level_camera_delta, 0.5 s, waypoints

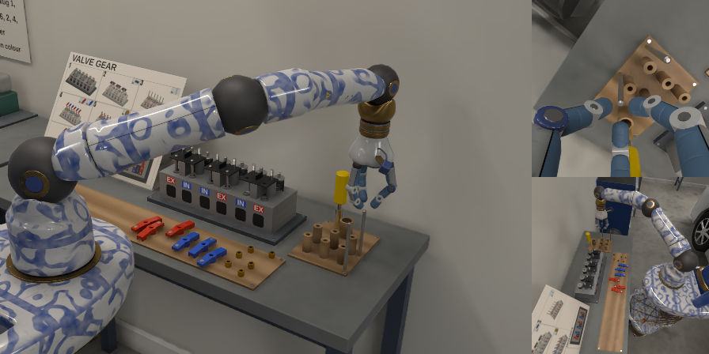R 232 600 1179, 0 100 0, -93 0 37, 20, tips 0 -18 147, 15 9 147, -15 9 147. Base. Camera 737, 2 43 90, 100 -4 0

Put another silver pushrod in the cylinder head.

R500522499500500500501t500500500i500500500m500500500 B500500500
